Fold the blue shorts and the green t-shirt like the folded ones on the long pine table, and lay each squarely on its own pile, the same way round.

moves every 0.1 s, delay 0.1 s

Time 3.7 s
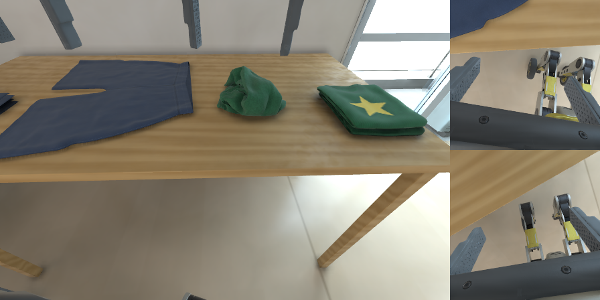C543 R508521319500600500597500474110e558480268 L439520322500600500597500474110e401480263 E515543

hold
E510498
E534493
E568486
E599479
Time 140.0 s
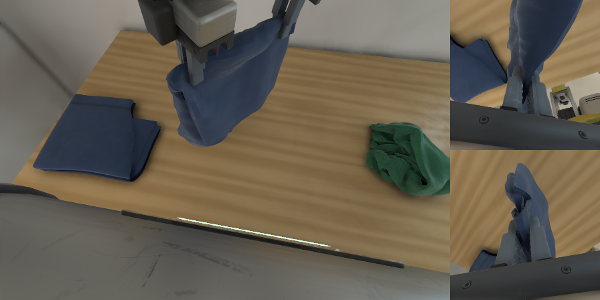C562 R529554339492599511561514422012e590500287 L491554310492599512561514422008e424507312 E510562

R507495494502513501500 L497495510502513501500
R506496494502513501500 L499496510502513501500
R506497493502513501500 L500497510502513501500
R506497493502513501500 L501497510503513501500
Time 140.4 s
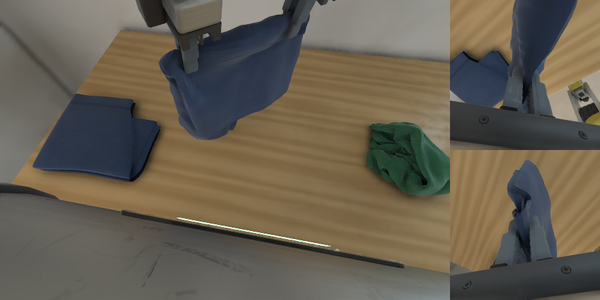C562 R532552336493599516545517412012e594498284 L489552314493598516545517412008e422506311 E510562

R505497492503513501500e505491492 L502497510503513500500
R504498492503513500500 L502498511504513500500
R503498492503513500500 L502498512504513500500
R503499492504513500500 L503498512504514500500
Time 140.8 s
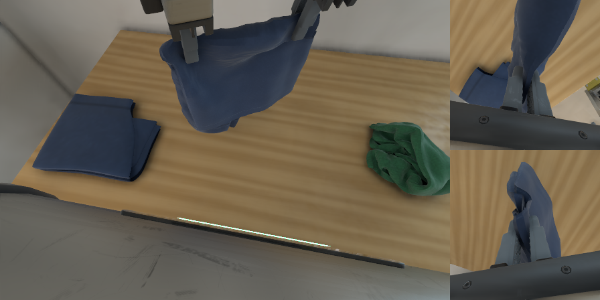C562 R534551333496598521527521406012e597495281 L490551319495598521527522406008e421507310 E510562

R504499491504513500500 L503498512503513500500
R503498490503513500500 L503498512504513500500
R503498490503513500500 L503498513504513500500
R503498490503513500500 L503499513504513500500
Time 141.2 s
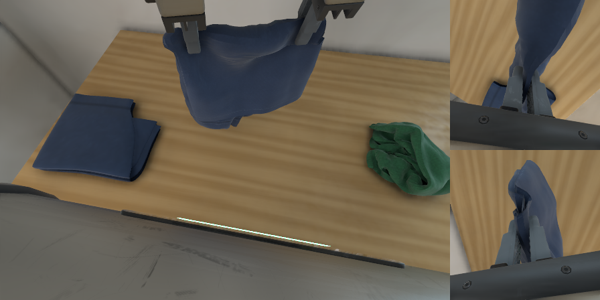C562 R536551329500596526508526404012e598492278 L491551324500596527508526404008e420508310 E510562

R503499490503513500500 L503499513504513500500
R503499490504514500500 L503498513504513500500
R503499490504514500500 L503498512503513500500
R503498490503513500500 L503498512503513500500
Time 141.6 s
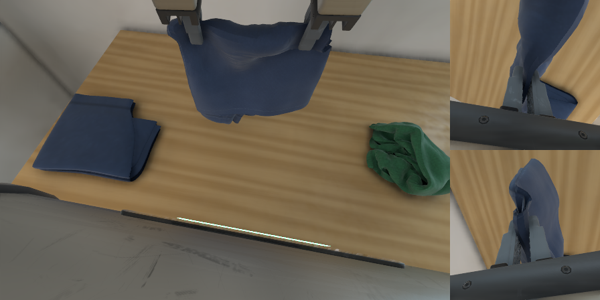C562 R537550325506595531490531406012e598489276 L492550329505595531490532406008e418509310 E510562

R502498490503513501500 L503498512504513500500
R503498490503513500500e497490495 L503498513504513500500
R503498491503512500500e496490495 L502499511503512500500
R502499494502507500500 L502499507502508500500
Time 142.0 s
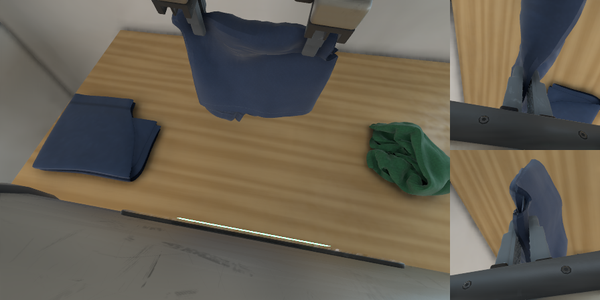C562 R538549321512593534472536411011e598486274 L494549335511593534472536411008e417511309 E510562

R501500498501503500500
hold
hold
hold
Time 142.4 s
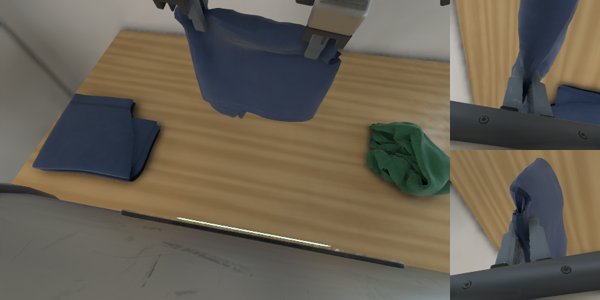C562 R539549319514593535466537414011e597484274 L494549337514593535466538414008e416512309 E510562

hold
hold
hold
hold
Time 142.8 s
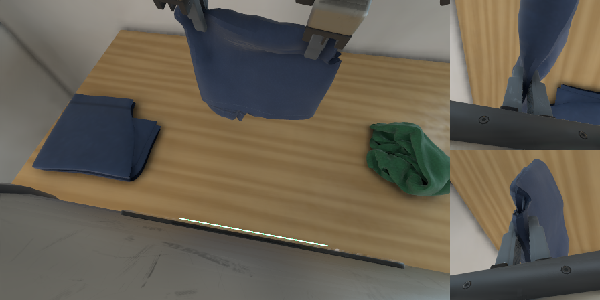C562 R539549319514593535466537414011e597484274 L494549337514593535466538414008e416512309 E510562

hold
hold
hold
hold
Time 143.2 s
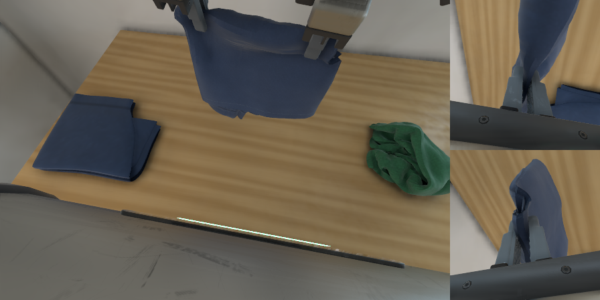C562 R539549319514593535466537414011e597484274 L494549337514593535466538414008e416512309 E510562

hold
hold
hold
hold
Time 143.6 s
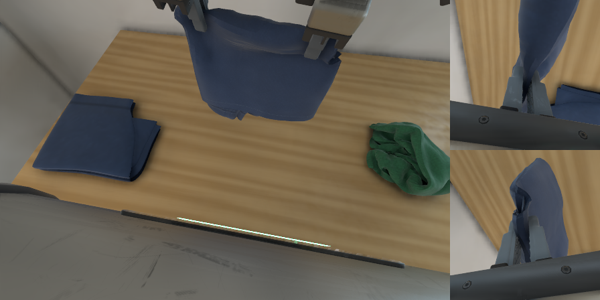C562 R539549319514593535466537414011e597484274 L494549337514593535466538414008e416512309 E510562

hold
hold
hold
hold
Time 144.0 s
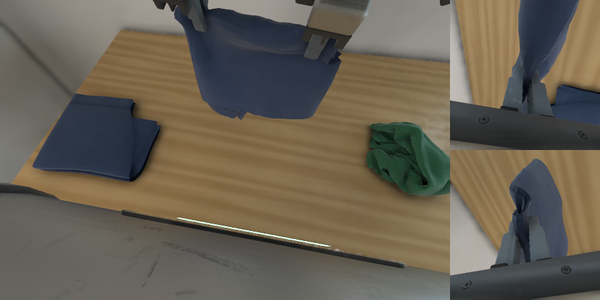C562 R539549319514593535466537414011e597484274 L494549337514593535466538414008e416512309 E510562

B497500500
B490500500
B478500500
B465500500
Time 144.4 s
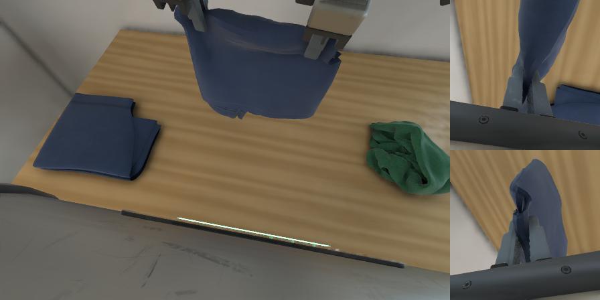C562 R539550319514593534466537414011e597484273 L494549337514593535466537414008e416512309 E510562

R499498497 B453500500
B445500500
B439500500
B436500500
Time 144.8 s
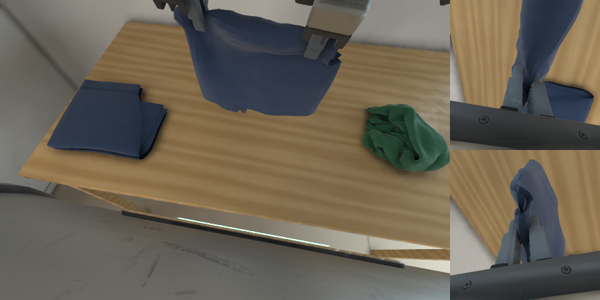C562 R539549319514593534466537414011e597484274 L494549337514593535466537414008e416512309 E510562

B435500500
B436500500
B441500500
B448500500
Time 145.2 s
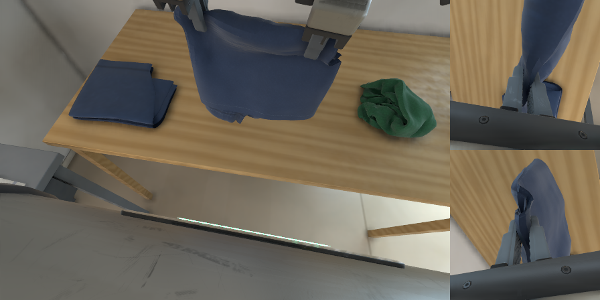C562 R539549319514593535466537414011e597484274 L494549337514593535466538414008e416512309 E510562

B457500500
B467500500
B479500500
hold
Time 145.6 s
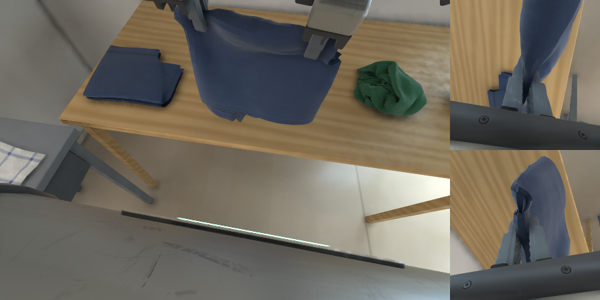C562 R539549319514593535466538414011e597484274 L494549337514593535466538414008e416512310 E510562

B499500505
B501500513
B500500523
L498499498 B500500532
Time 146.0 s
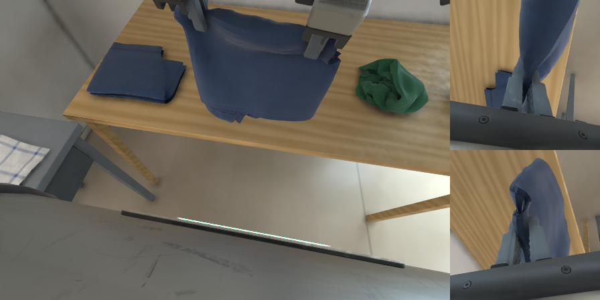C562 R539549319514593534466537414011e597484273 L494549337514593535466537414008e416512309 E510562

B499500541
B499500549
R499499500 B500500556
L499499500 B500500563
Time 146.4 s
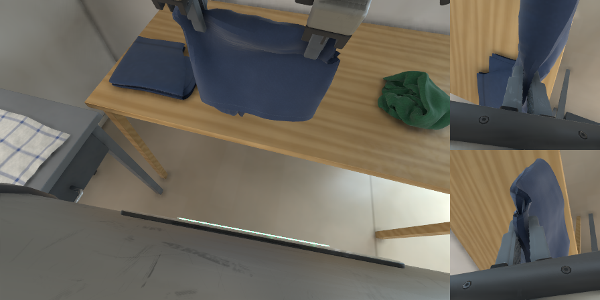C562 R539549319514593535466537414011e597484274 L494549336514593535466538414008e416512309 E510562

B500500569
B500500574
B500500578
R500500500500499500500 B500500581
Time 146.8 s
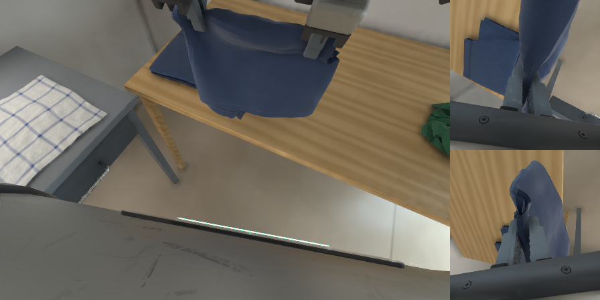C562 R539549319514593534466537414011e597484274 L494549337514593535466538414008e416512309 E510562

L499500500 B500500582
B500500583
B500500583
B500500582
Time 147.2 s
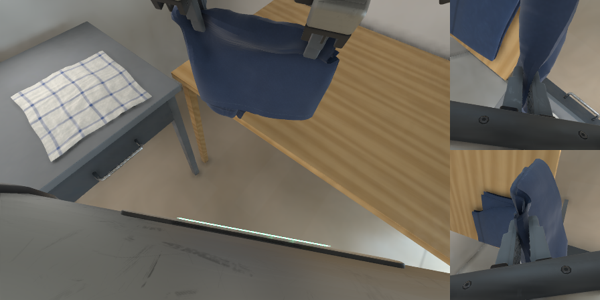C562 R539549319514593534466537414011e597484274 L494549337514593535466538414008e415512309 E510562

B500500579
B500500575
B500500570
B500500564
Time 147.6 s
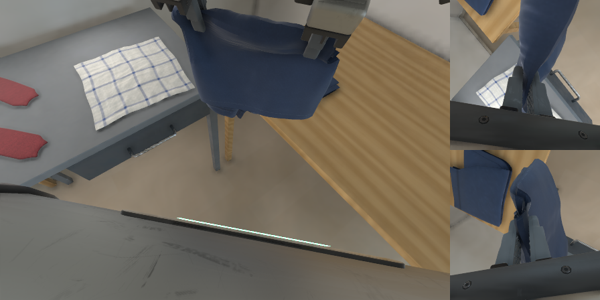C562 R539549319514593534466537414011e597484274 L494549337514593535466538414008e415512309 E510562

B500500558
L501499499 B500500551
B500500543
B500500534
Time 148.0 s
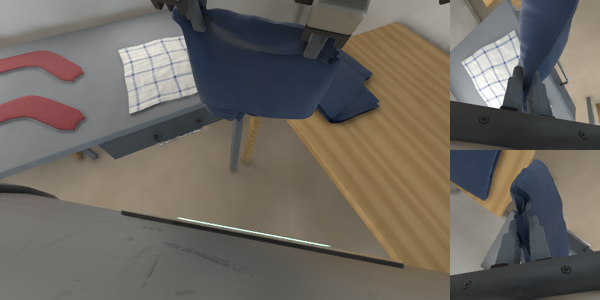C562 R539549319514593534466537414011e597484274 L494549337514593535466538414008e416512309 E510562

B500500524
R501500499 L501500500 B500500515
hold
L501500500
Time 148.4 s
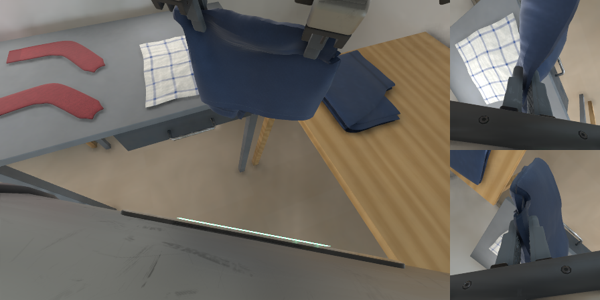C562 R539549319514593535466537414011e597484274 L494549336514593535466538414008e416512309 E510562

R501499500
hold
hold
hold
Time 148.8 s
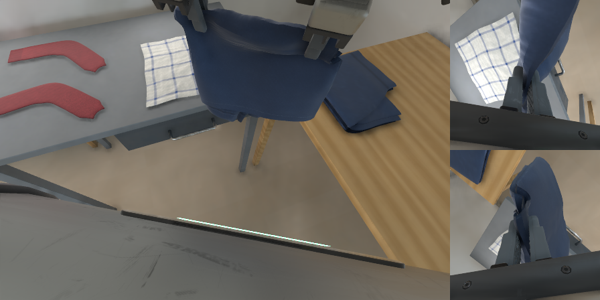C562 R539549319514593535466537414011e597485274 L494549336514593535466538414008e416512309 E510562

hold
hold
hold
hold
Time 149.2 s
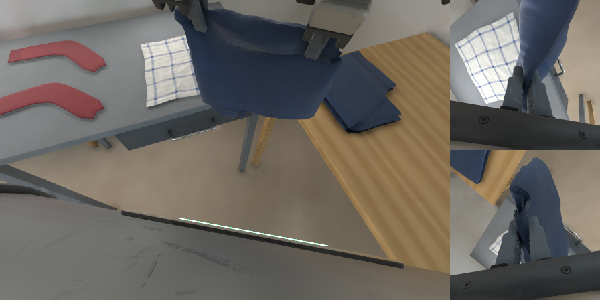C562 R539549319514593535466537414011e597484274 L494549336514593535466538414008e416512309 E510562

hold
hold
hold
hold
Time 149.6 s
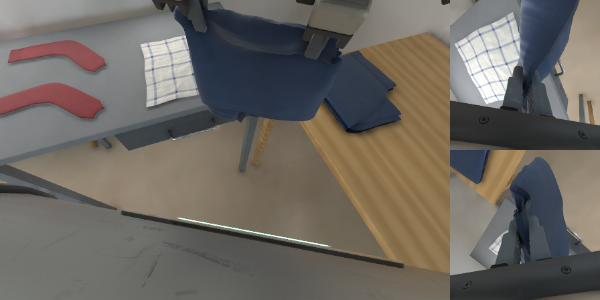C562 R539549319514593535466537414011e597484274 L494549336514593535466538414008e416512309 E510562

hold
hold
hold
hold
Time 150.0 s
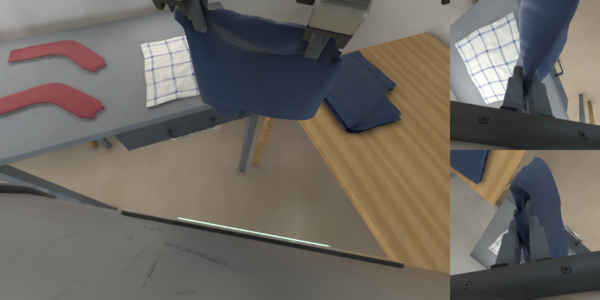C562 R539549319514593535466537414011e597484274 L494549336514593535466538414008e416512309 E510562

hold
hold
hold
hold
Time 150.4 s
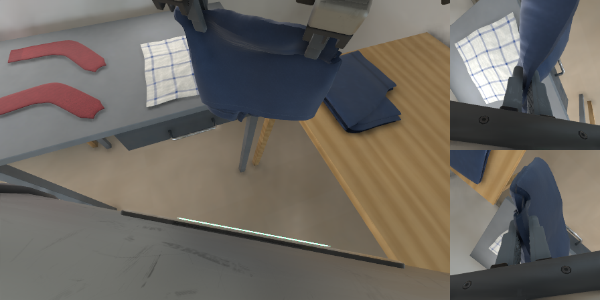C562 R539549319514593535466537414011e597484274 L494549336514593535466538414008e416512309 E510562

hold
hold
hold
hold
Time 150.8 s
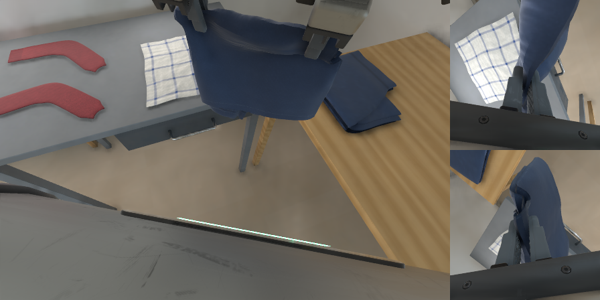C562 R539549319514593535466537414011e597484274 L494549336514593535466538414008e416512309 E510562

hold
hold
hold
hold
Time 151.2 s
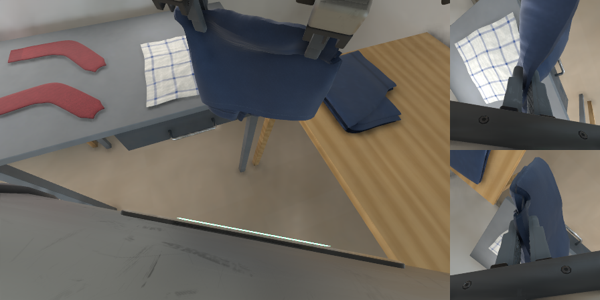C562 R539549319514593535466537414011e597484274 L494549336514593535466538414008e416512309 E510562

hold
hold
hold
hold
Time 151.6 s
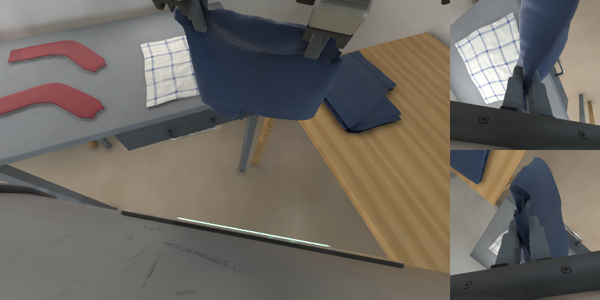C562 R539549319514593535466537414011e597484274 L494549336514593535466538414008e416512309 E510562

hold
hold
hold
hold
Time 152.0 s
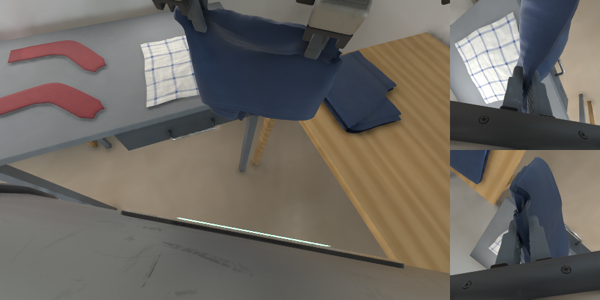C562 R539549319514593535466537414011e597484274 L494549336514593535466538414008e416512309 E510562

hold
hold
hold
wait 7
B502500500
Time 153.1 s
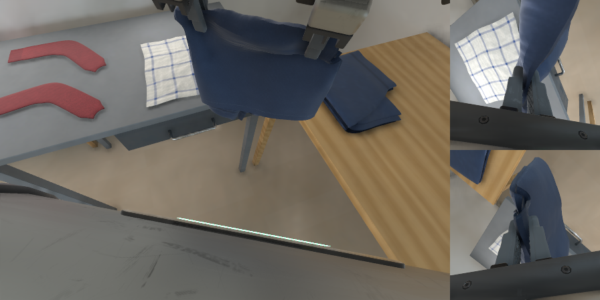C562 R539549319514593535466537414011e597484274 L494549336514593535466538414008e416512309 E510562

B511500500
B525500500
B540500500
B551500500
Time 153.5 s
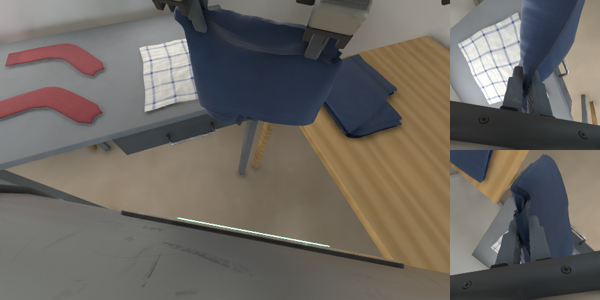C562 R539549319514593535466538414011e597485272 L494549337514593535466538414008e416512308 E510562

B558500500
B560500500
B559500501
B553500501
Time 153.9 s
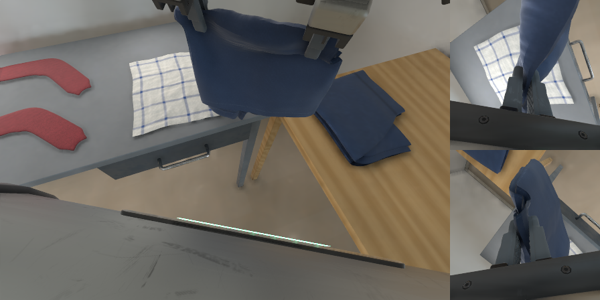C562 R539549319514593535466537414011e597484270 L494549336514593535466538414008e415512306 E510562

B543500500
B530500500
B516500500
B504500497
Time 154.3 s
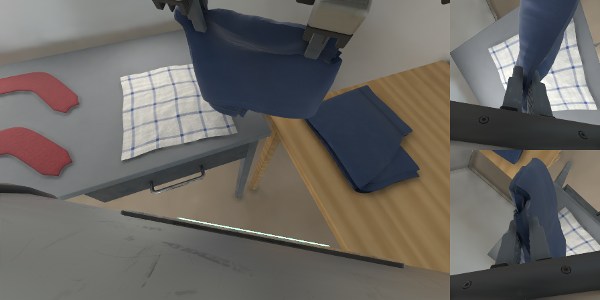C562 R539549319514593534466537413011e597484272 L494550336514593535466537414008e416512308 E510562

B500500489
B501500477
L501500501 B504500465
B505500455
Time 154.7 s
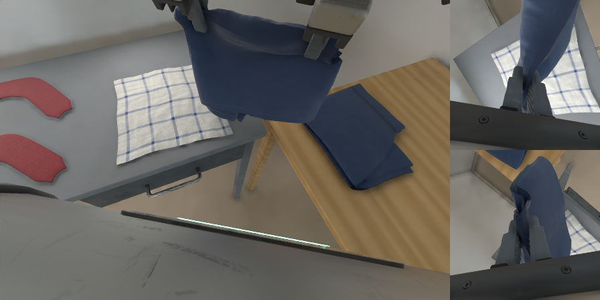C562 R539549319514593535466537414011e597484275 L494549337514593535466538414008e415512308 E510562

R501500499 L501500500 B506500446
R501499499 L501499499 B507500438
B508499431
R501500500 B508499426
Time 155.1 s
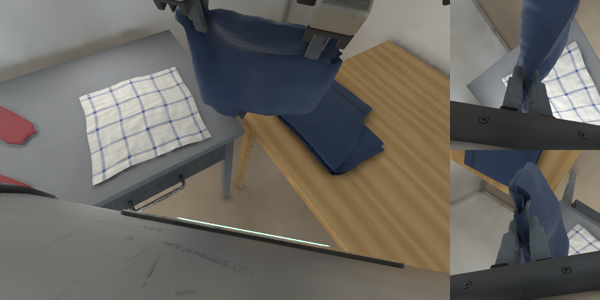C562 R539549319514593535466537414011e596485276 L494549337514593535466538414008e414512307 E510562

B508499422
B508500420
R500499500500501500500 B509500420
L500500500500501500500 B509500422
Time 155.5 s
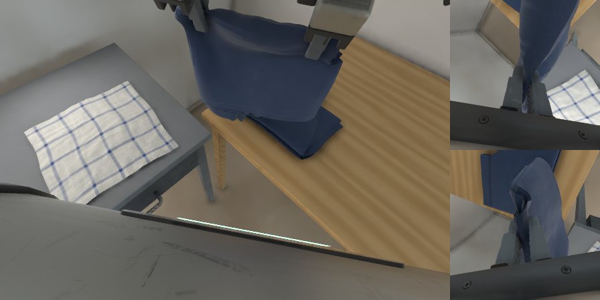C562 R539549319514593535466537413011e596485276 L494549337514593535466537414008e414512306 E510562

B508499425
B507499430
B506499436
B506500444
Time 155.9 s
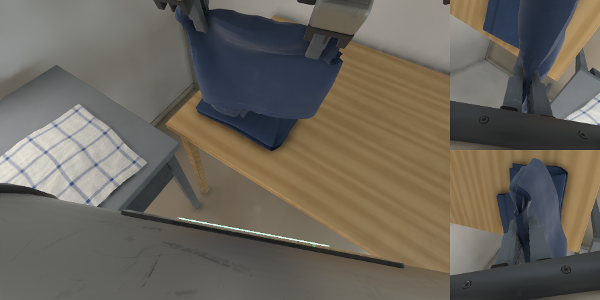C562 R539549319514593534466537414011e596485275 L494549337514593535466537414008e414512307 E510562

B505500454
L499499500 B504500465
R499500500 B503500475
L499499499 B501500486
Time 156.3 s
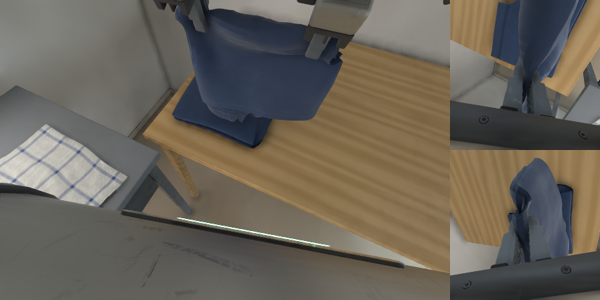C562 R539549319514593534466537414011e597485274 L494549337514593535466537414008e415512308 E510562

L498500500
R499499500
hold
hold
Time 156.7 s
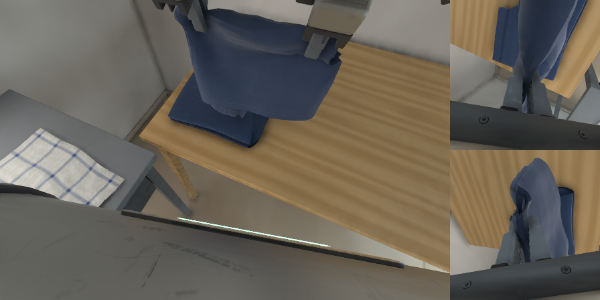C562 R539549319514593534466537414011e597485274 L494549337514593535466537414008e416512309 E510562

hold
hold
hold
hold
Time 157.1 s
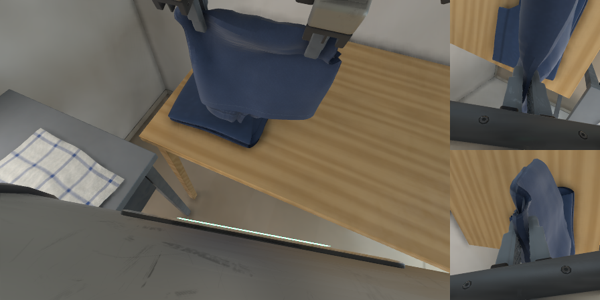C562 R539549319514593534466537414011e597485274 L494549337514593535466537414008e416512309 E510562

hold
hold
hold
hold
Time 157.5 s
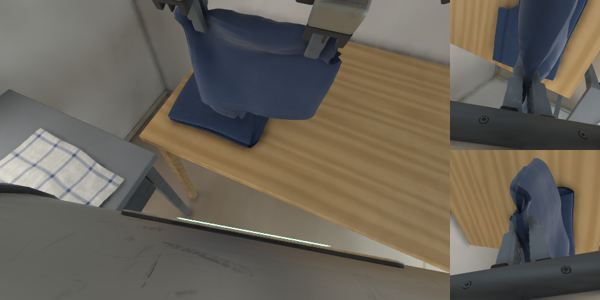C562 R539549319514593534466537414011e597485274 L494550337514593535466537414008e416512309 E510562

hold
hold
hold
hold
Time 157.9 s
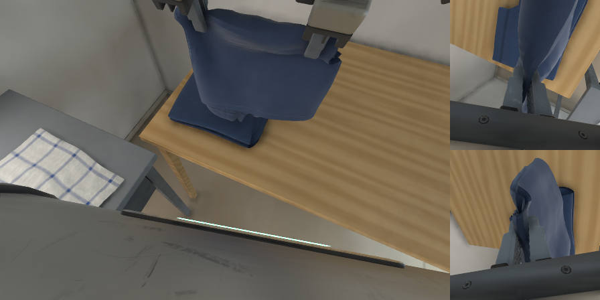C562 R539549319514593534466537414011e597485274 L494550337514593535466537414008e416512309 E510562

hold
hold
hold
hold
